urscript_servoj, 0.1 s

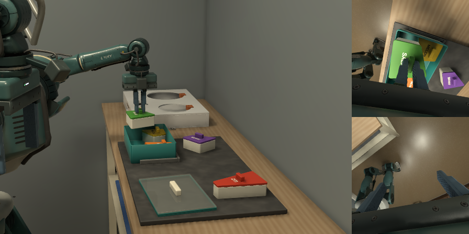R joints 21 132 -5 103 133 -98 6, 290 -442 335, 0 0 -100, 0 -100 0, 110. L joints 100 107 -85 107 -88 106 -66, 268 553 148, 0 0 -100, 91 40 0, 11. Torso joints 391. Base. Camera 643 -1170 603, -14 95 -26, 99 15 0
servoj([0.3602, 2.3108, -0.0923, 1.7973, 2.3269, -1.7094, 0.1057]) # right
rq_move(0) # right
servoj([1.7536, 1.8693, -1.4765, 1.8624, -1.5433, 1.8422, -1.1598]) # left
rq_move(229) # left
set_torso([0.391])
set_base([0.000, 0.000, 0.0000])

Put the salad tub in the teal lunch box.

servoj([1.7496, 1.8890, -1.4701, 1.8663, -1.5437, 1.8444, -1.2457]) # left
rq_move(254) # left
set_base([0.000, 0.000, 0.0002])
